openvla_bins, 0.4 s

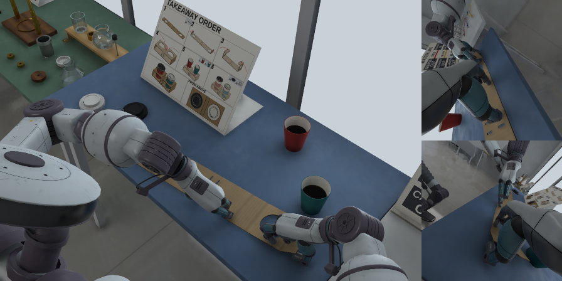R 188 281 1190, -11 62 78, -80 -52 30, 29, tips 24 24 133, 25 92 135, 8 54 93. L 8 175 1262, 22 33 92, -81 -46 36, 54, tips 22 -8 153, 21 -109 155, 8 -55 93. Base. Camera 1067, 0 -68 -73

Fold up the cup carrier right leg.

125 124 127 103 153 105 61 128 128 128 128 128 128 128 128 128 128 128 128 128 128 128 117 128 128 128 128 129 128 128 128 128 128 128 128
